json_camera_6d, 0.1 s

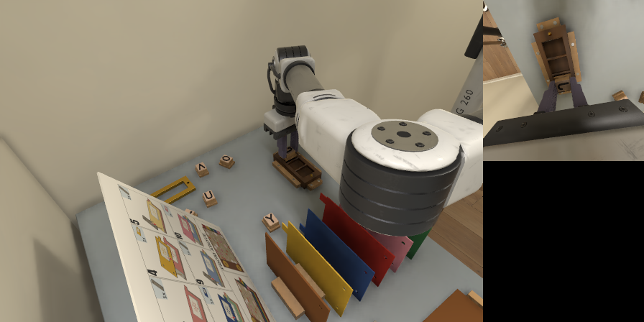R 115 -28 739, 8 71 70, -85 42 -33, 26. Base. Camera 1350, -8 -71 -70
{"arm": {"position": [0.115, -0.028, 0.739], "rotation": [0.527, 0.563, -0.637, -0.846, 0.419, -0.330], "gripper": 0.026}, "base": [0.000, 0.000, 0.000]}

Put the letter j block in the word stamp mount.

{"arm": {"position": [0.116, -0.023, 0.744], "rotation": [0.527, 0.563, -0.637, -0.846, 0.420, -0.330], "gripper": 0.000}, "base": [0.000, 0.000, 0.000]}
